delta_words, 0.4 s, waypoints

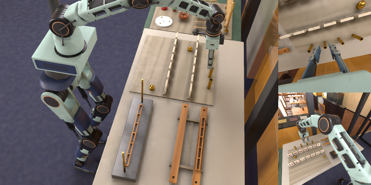R 354 1030 1036, 11 99 -2, 20 0 98, 36. Base. Camera 1145, 0 77 63, 100 0 0

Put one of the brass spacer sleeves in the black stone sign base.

R right 14 down 10 near 3 tipright 1 B500500500
